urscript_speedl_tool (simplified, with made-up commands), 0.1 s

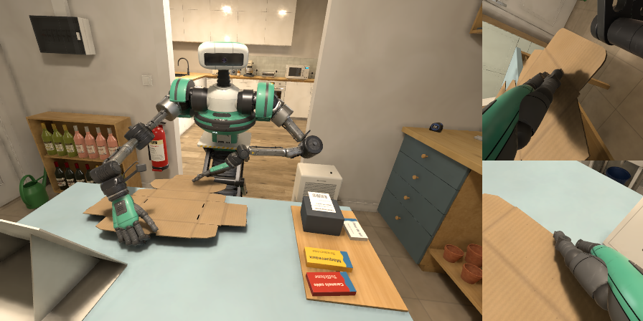R -281 522 560, 36 87 33, 29 23 -93, 0, tips 64 96 79, 23 80 105, 5 84 111, -13 79 106, -31 69 91. L -101 570 891, -13 92 -36, 97 6 -23, 29, tips 55 -104 75, 27 -143 97, 5 -152 104, -18 -145 98, -40 -123 85. Base. Camera 1341, 2 43 90, 100 -4 0

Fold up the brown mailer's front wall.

right: speedl(in_tool([0.000, 0.000, 0.000, 0.00, 0.00, 0.00]), a=5)
right: rq_move(255)
right: set_thumb([0.000, 0.000, 0.000])
right: set_index([0.000, 0.000, 0.000])
right: set_middle([0.000, 0.000, 0.000])
right: set_ring([0.000, 0.000, 0.000])
right: set_little([0.000, 0.000, 0.000])
left: speedl(in_tool([-0.003, 0.014, -0.076, 0.14, 0.56, -0.28]), a=5)
left: rq_move(179)
left: set_thumb([0.000, 0.000, 0.000])
left: set_index([0.000, 0.000, 0.000])
left: set_middle([0.000, 0.000, 0.000])
left: set_ring([0.000, 0.000, 0.000])
left: set_little([0.000, 0.000, 0.000])
set_base([0.000, 0.000, 0.00])
